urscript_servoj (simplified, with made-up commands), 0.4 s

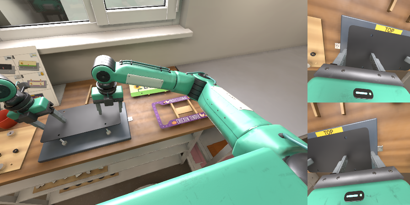R joints 73 12 -70 100 76 -99 83, 515 70 84, 0 16 -99, 0 -99 -16, 74. L joints 82 65 -81 116 93 -86 51, 514 302 82, 1 -16 -99, 1 -99 16, 73. Torso joints 513. Base. Head -16 48. Camera 132 -20 522, 64 -19 -75, -28 -96 0
right: servoj([1.2654, 0.2050, -1.2265, 1.7526, 1.3259, -1.7303, 1.4546])
right: rq_move(84)
left: servoj([1.4271, 1.1377, -1.4062, 2.0176, 1.6243, -1.4943, 0.8817])
left: rq_move(85)
set_torso([0.513])
set_base([0.000, 0.000, 0.0000])
set_head([-0.2805, 0.8387])

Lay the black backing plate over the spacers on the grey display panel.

right: servoj([1.2385, 0.2095, -1.2359, 1.7946, 1.3075, -1.7117, 1.4838])
right: rq_move(88)
left: servoj([1.4018, 1.1567, -1.4073, 2.0550, 1.6172, -1.4628, 0.8922])
left: rq_move(89)
set_base([0.000, 0.000, -0.0002])
set_head([-0.2817, 0.8385])
